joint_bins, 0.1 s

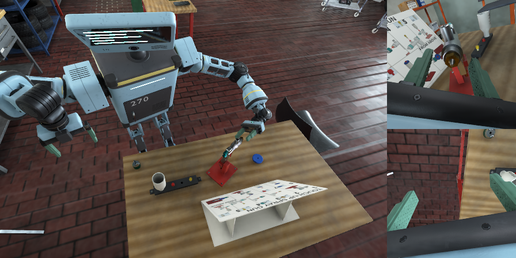R joints 11 119 31 121 -53 94 -138, 324 -349 355, 0 0 -100, 0 100 0, 110. L joints 67 67 -68 79 -3 65 -143, 510 318 161, 26 -96 1, -81 -23 -54, 55. Torso joints 474. Base. Camera 833 -204 907, -52 35 -78, 52 85 3

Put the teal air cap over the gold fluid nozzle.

128 128 128 128 128 128 128 255 127 131 129 124 128 134 128 128 128 128 128 128
